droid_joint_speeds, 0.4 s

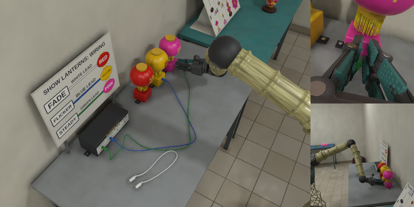R joints 127 51 -72 102 -24 69 -137, 201 -1077 57, 47 -83 -32, -87 -49 0, 12. Torso joints 569. Base. Camera 924 -45 1142, -32 -58 -75, -88 47 1

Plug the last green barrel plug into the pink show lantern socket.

[0.01, -0.03, -0.02, 0.00, 0.00, -0.02, 0.01, 0.95, -0.001, 0.000, 0.000, 0.000]
